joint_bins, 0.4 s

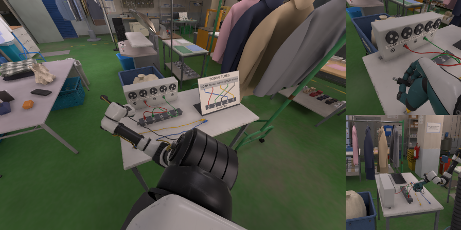R joints 20 18 94 -19 -90 102, 522 -448 976, 51 -1 -86, -13 -99 -6, 2, tips 18 34 106, 19 58 107, 6 45 63, -10 43 56, -22 41 51. Torso joints 408. Base. Head -67 45. Camera 27 -79 1514, 27 -65 -71, -92 -39 1

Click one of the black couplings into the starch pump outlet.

145 131 159 117 76 147 0 129 132 125 129 124 125 128 128 128 128 128 128 128 128 128 128 128 128 128 128 128
